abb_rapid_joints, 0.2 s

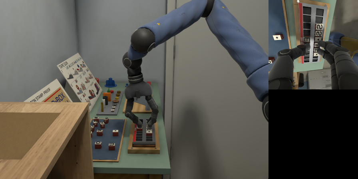R joints -6 131 5 120 -70 42 -29, 509 -528 82, -16 7 -99, -91 38 17, 22, tips 0 -21 175, 15 24 178, -15 24 178. Torso joints 382. Base. Camera 875 383 523, -32 -90 -29, -94 34 -1
MoveAbsJ [-6.3,131.4,5.3,119.6,-70.3,42.1,-29.3], vmax, fine, tool0;
g_MoveTo 21.9;
Set_thumb [0.0,-20.8,175.2];
Set_index [15.2,23.6,178.4];
Set_middle [-15.2,23.5,178.3];
Set_torso [382.4];
Set_base [0.0,0.0,0.0];

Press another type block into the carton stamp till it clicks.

MoveAbsJ [-6.3,132.0,5.2,119.7,-70.2,42.3,-32.3], vmax, fine, tool0;
g_MoveTo 22.0;
Set_thumb [0.0,-21.8,176.2];
Set_index [15.2,19.6,177.4];
Set_middle [-15.2,20.5,177.3];
